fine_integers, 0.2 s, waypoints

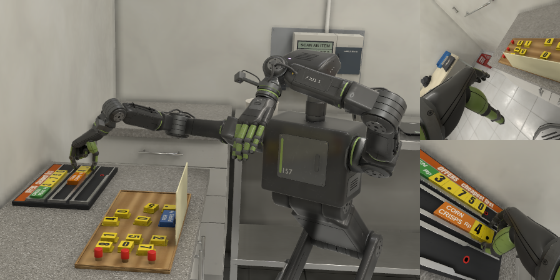R 351 -684 33, 2 2 -100, 46 -89 -1, 27, tips 15 18 124, 15 74 125, 7 44 63, -10 41 57, -22 41 52. L 426 -9 238, 0 0 -100, -100 0 0, 96, tips 15 12 123, 21 -106 124, 4 -106 125, -13 -107 122, -28 -104 102. Base. Camera 1713 714 671, -81 -53 -27, -55 83 3
35109,-68392,3330,-30358,-7434,-312,2663,1459,1750,12394,1487,7433,12518,665,4393,6346,-1005,4118,5689,-2175,4076,5193,42621,-870,23779,-22219,22206,37,9600,1506,1198,12309,2109,-10565,12424,399,-10619,12530,-1254,-10689,12154,-2814,-10437,10222,0,0,0

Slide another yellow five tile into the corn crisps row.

35076,-68312,3984,-30358,-7434,-322,2714,1472,1685,12394,1487,7497,12515,665,4393,6946,-1009,4052,6040,-2175,3976,5693,42608,-867,23785,-22219,22209,23,9600,1506,1198,12309,2109,-10565,12424,399,-10619,12530,-1254,-10689,12154,-2814,-10437,10222,-38,-50,3
